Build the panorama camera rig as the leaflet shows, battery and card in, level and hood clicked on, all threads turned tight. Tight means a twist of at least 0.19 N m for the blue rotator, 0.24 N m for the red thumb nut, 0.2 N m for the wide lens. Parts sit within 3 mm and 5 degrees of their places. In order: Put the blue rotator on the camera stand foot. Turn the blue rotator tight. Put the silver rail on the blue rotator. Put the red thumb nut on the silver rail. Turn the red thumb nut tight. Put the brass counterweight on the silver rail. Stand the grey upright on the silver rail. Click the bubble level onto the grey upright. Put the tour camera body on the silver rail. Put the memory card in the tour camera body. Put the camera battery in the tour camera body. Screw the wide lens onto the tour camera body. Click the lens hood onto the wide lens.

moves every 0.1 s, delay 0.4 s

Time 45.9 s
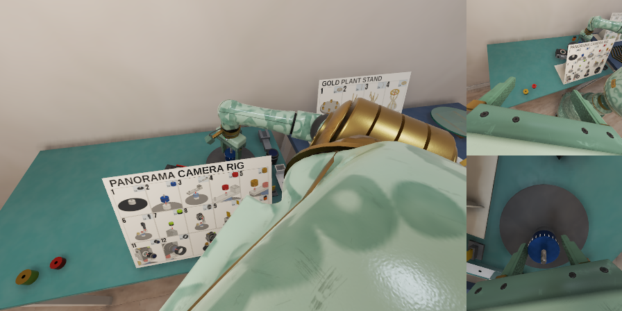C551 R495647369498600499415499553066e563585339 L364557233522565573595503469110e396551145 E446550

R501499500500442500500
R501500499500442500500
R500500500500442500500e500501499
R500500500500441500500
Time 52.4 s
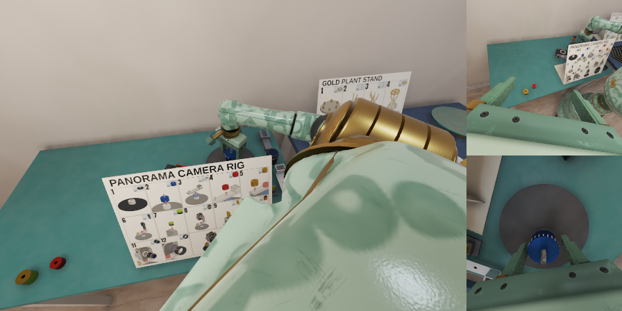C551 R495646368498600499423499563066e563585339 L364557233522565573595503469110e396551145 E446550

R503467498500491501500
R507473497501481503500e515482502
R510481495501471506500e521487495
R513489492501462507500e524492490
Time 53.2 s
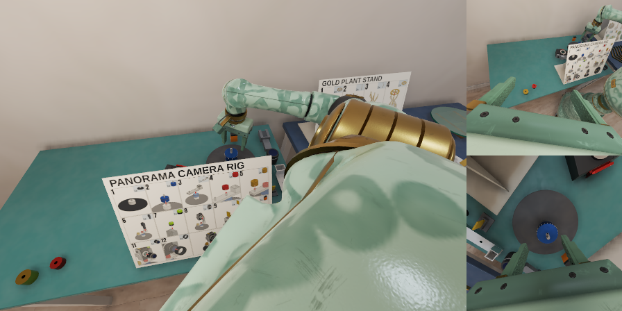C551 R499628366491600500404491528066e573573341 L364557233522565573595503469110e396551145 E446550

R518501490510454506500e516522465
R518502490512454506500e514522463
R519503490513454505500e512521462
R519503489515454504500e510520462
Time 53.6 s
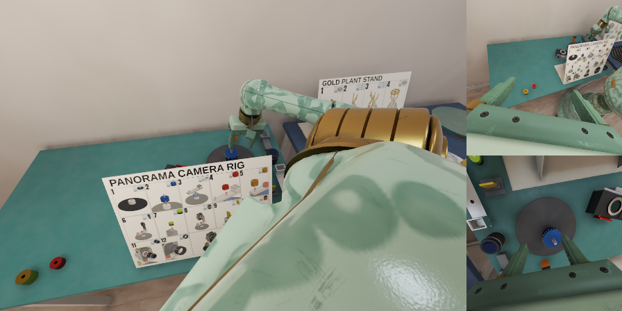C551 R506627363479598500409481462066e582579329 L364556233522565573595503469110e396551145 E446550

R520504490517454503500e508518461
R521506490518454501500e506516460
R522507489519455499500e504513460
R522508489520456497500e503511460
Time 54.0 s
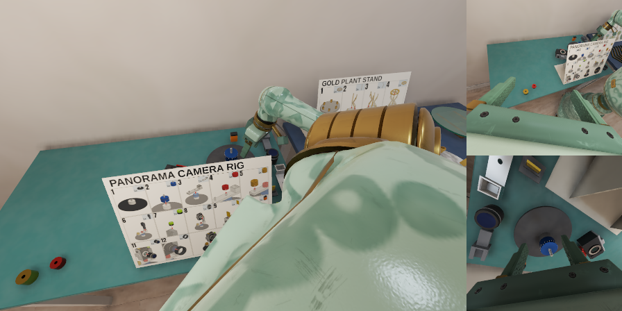C551 R514628358470595503454488412066e587588313 L364557233522565573595503469110e396551145 E446550

R523509490521456495500e502509461
R523510490520457492500e501507464
R524511490519458489500e501504466
R524512490518459487500e502500469
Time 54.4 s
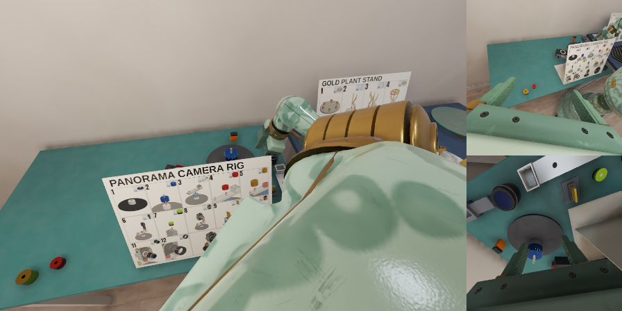C551 R523631354467594509517515403066e590594297 L364557233522565573595503469110e396551145 E446550

R524513490517460485500e504497472
R523514490515461483500e505495476
R523514490512462482500e506492481
R522514491509465481500e506491486
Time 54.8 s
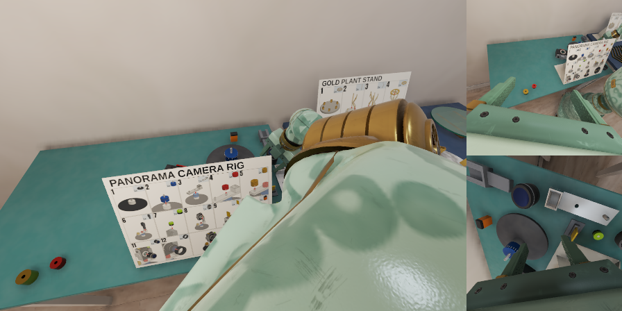C551 R533636350472594517571533438066e590596282 L364557233522565573595503469110e396551145 E446550

R520514492507469482500
R516511494506475485500
R511508496504483489500
R506504497502491494500
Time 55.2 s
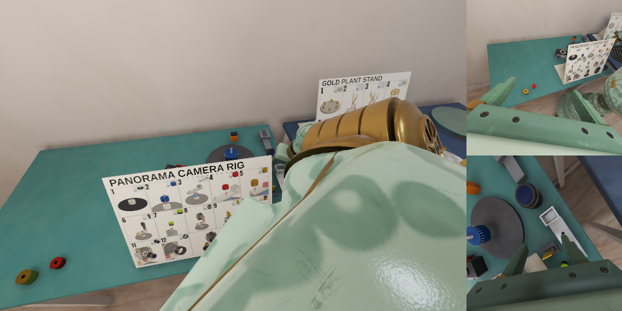C551 R543642346485596524598518490066e593593274 L364557233522565573595503469110e396551145 E446550

R502502499500496497500
hold
R500500500500500500500
hold
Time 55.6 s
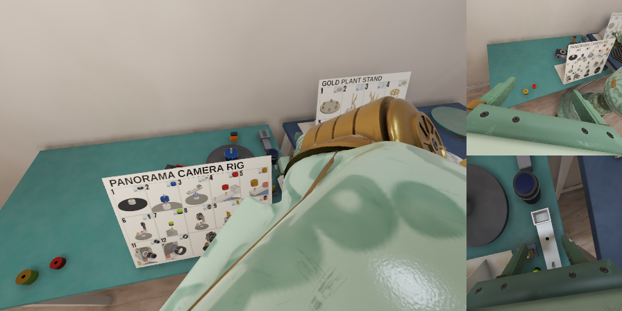C551 R548646344495596527599501517066e595590272 L364557233522565573595503469110e396551145 E446550

hold
hold
hold
hold
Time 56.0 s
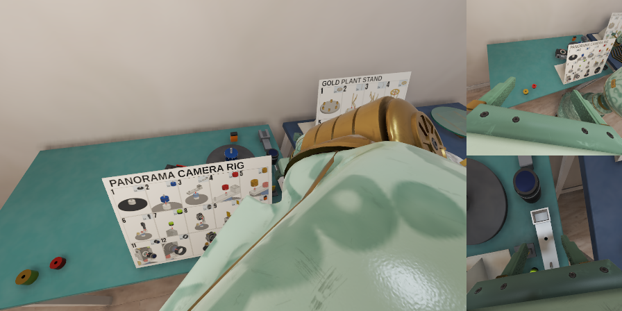C551 R548646344495596527598500518066e595589272 L364557233522565573595503469110e396551145 E446550

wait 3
R500505501
R500512502500501500500e494507497
R501519503e491510497
R501523504e491510499
R500524505e492510501
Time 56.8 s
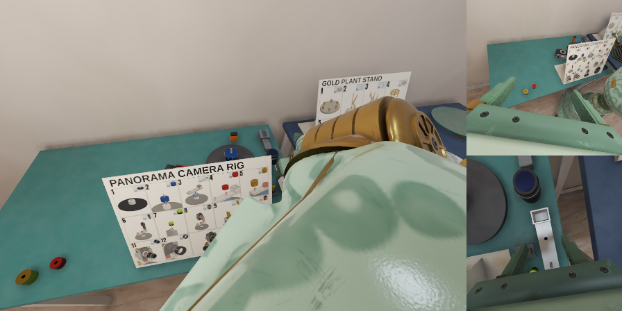C551 R548646344495596527598500518066e595590272 L364557233522565573595503469110e396551145 E446550

R500521505500501501500
R500515503
R500509501
R500504500
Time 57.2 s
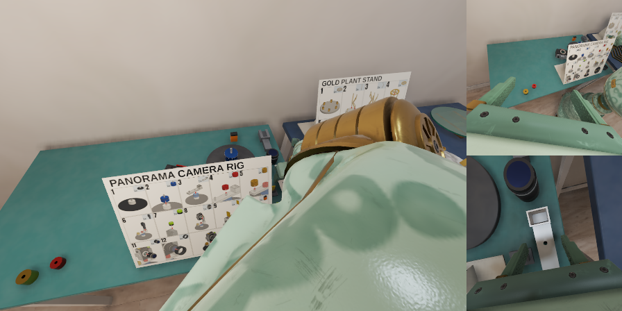C551 R548656346496596527599500517066e591594272 L364557233522565573595503469110e396551145 E446550

hold
hold
R500500500500500500460
R500500500500500500460
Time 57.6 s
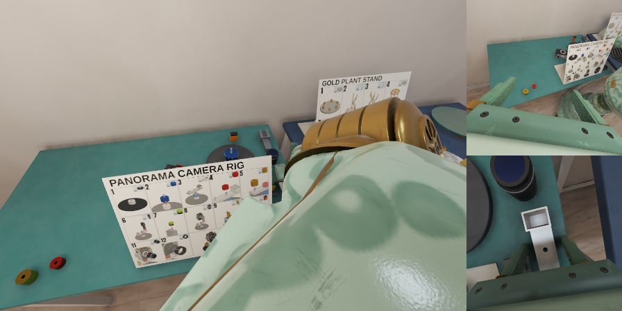C551 R548660347495596527599501516066e590595272 L364557233522565573595503469110e396551145 E446550

R500500500500500500460
R500499500500500500490
R500499500500500500490
R500499500500500500490
hold
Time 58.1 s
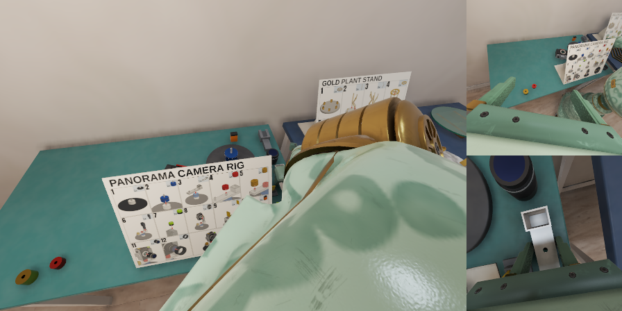C551 R548660347495596527599501516039e590595272 L364557233522565573595503469110e396551145 E446550

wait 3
R500495500
R498488500
R494477501498502501500
R489467503496505502500e503499516
R481459506493508503500
R473455507492510503500
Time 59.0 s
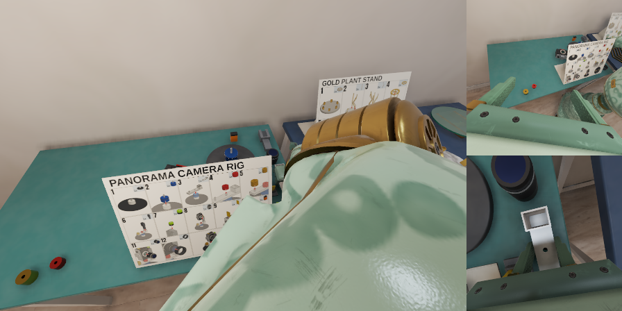C551 R547658347495596527599501516040e591595273 L364557233522565573595503469110e396551145 E446550

R468455509491511502500
R464457511492512501500
R459463513494512500500
R455469514496513498500
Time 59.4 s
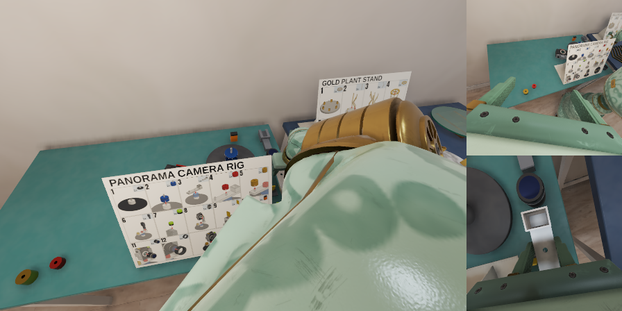C551 R540642349493598519600505506040e592594284 L364556233522565573595503469110e396551145 E446550

R452480516500513496500e473468578
R452491517505514495500e463471569
R456502517509513495500e459484552
R463509516510511496500e459502532
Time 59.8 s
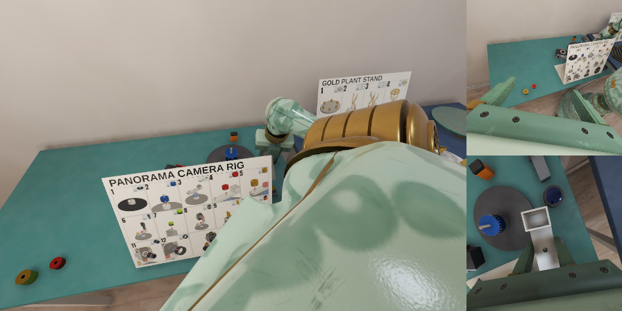C551 R523627353497599511599505488040e590584315 L364556233522565573595503469110e396551145 E446550

R472510512509507498500e468514513
R482508507507505499500e479516503
R492504503e490509500
R497501501e497503500
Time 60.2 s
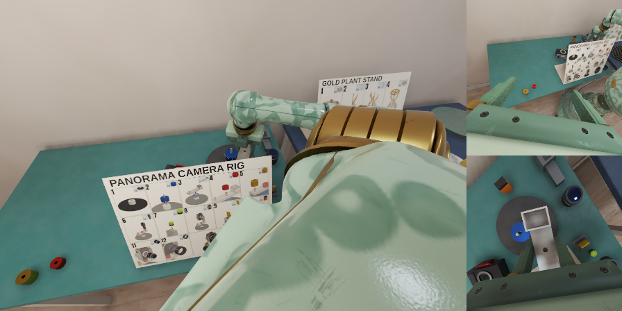C551 R506627360508598520595499470040e573578338 L364557233522565573595503469110e396551145 E446550

hold
hold
hold
hold
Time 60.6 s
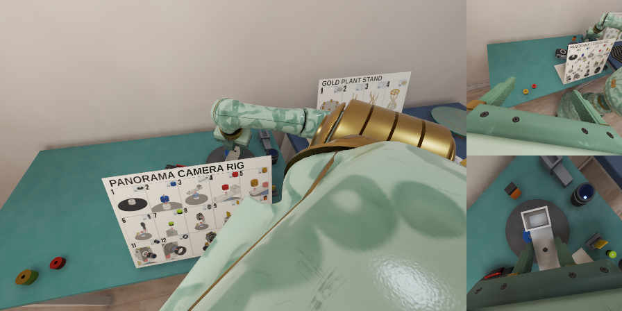C551 R501630362510596526594500466040e567582339 L364557233522565573595503469110e396551145 E446550

hold
R497500509
R493501518500500501500
R492501519
R493501515501501501500
R495501510
R497501506
